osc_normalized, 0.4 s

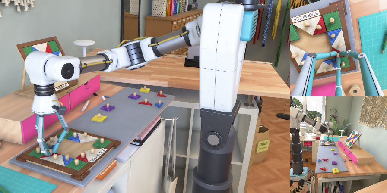R 521 128 37, 0 0 -100, 69 73 0, 9, tips 0 -13 199, 9 5 199, -9 4 199. Base. Camera -99 801 572, 37 -86 -36, -91 -41 4

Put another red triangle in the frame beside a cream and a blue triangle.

[0.000, 0.000, 0.000, 0.000, 0.000, 0.000, 0.76, 0.000, -0.046, 0.003, 0.043, 0.026, 0.003, -0.043, 0.032, 0.003, 0.000, 0.000, 0.000]
